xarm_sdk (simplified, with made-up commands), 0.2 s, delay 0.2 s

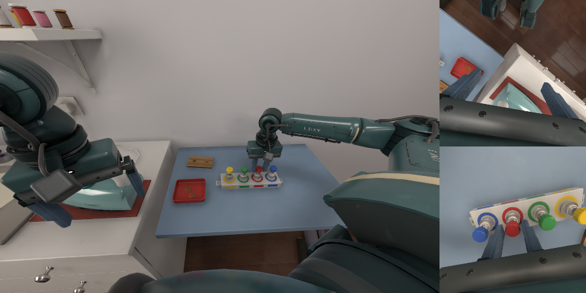R 387 -370 84, 0 0 -100, 41 91 0, 32. L 343 75 247, 0 0 -100, 0 100 0, 110. Base. Camera 106 -41 499, 70 -38 -61, -48 -88 0
right.set_servo_cartesian([387.3, -369.8, 83.6, 179.9, 0.2, 155.8])
right.set_gripper_position(249)
left.set_servo_cartesian([343.3, 74.6, 246.7, -180.0, 0.0, -180.0])
left.set_gripper_position(850)
base.move(0.0, 0.0, 0.0)

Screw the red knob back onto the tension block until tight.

right.set_servo_cartesian([387.2, -369.9, 83.6, 179.9, 0.2, 166.8])
base.move(0.0, 0.1, 0.0)
